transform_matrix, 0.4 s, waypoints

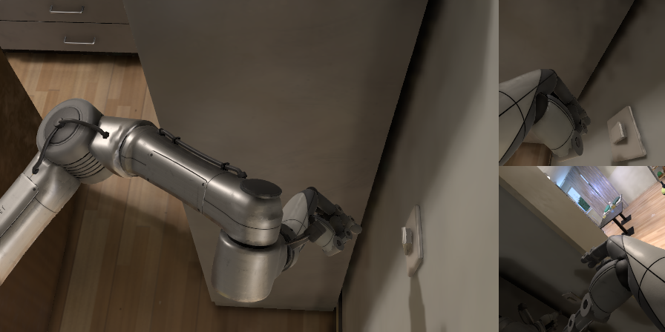R 370 -269 1448, 70 70 -13, 70 -71 -1, 104, tips 9 -10 133, 25 112 135, 7 113 135, -11 113 131. L 687 -48 1283, 57 -54 -62, -52 -82 23, 0, tips 22 -47 87, 19 -51 134, 6 -47 80, -11 -44 72. Camera 351 -244 2159, 29 38 -88, 75 -66 -3
right matrix: 0.099 0.704 0.703 0.370 0.079 -0.710 0.700 -0.269 0.992 -0.014 -0.126 1.448; gripper: 0.104; thumb: 0.009 -0.010 0.133; index: 0.025 0.112 0.135; middle: 0.007 0.113 0.135; ring: -0.011 0.113 0.131
left matrix: 0.633 -0.524 0.569 0.687 -0.194 -0.820 -0.539 -0.048 0.749 0.231 -0.621 1.283; gripper: 0.000; thumb: 0.022 -0.047 0.087; index: 0.019 -0.051 0.134; middle: 0.006 -0.047 0.080; ring: -0.011 -0.044 0.072

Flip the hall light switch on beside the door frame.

right matrix: 0.097 0.706 0.702 0.369 0.080 -0.708 0.701 -0.268 0.992 -0.012 -0.125 1.448
left matrix: 0.670 -0.505 0.544 0.702 -0.182 -0.822 -0.539 -0.068 0.720 0.262 -0.643 1.274; thumb: 0.023 -0.048 0.087; middle: 0.006 -0.047 0.081; ring: -0.011 -0.043 0.072
